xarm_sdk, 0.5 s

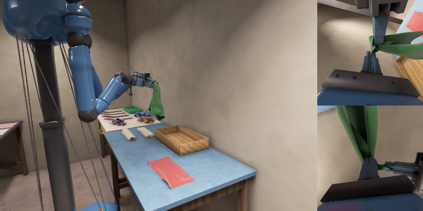R 504 -52 465, 95 0 -31, 0 100 0, 2. L 533 2 491, 33 -92 -21, -7 19 -98, 2. Base. Camera 92 -1197 541, 36 92 -17, 93 -37 -4
right.set_servo_cartesian([503.6, -51.9, 464.8, 179.6, 72.0, 179.6])
right.set_gripper_position(18)
left.set_servo_cartesian([532.6, 1.8, 491.0, -101.9, -0.2, -160.4])
left.set_gripper_position(20)
base.move(0.0, 0.0, 0.0)

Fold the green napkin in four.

right.set_servo_cartesian([504.0, -51.6, 464.7, 179.7, 72.0, 179.7])
right.set_gripper_position(26)
left.set_servo_cartesian([533.6, 4.8, 492.4, -102.0, 0.0, -160.4])
left.set_gripper_position(28)
base.move(0.0, 0.1, 0.0)
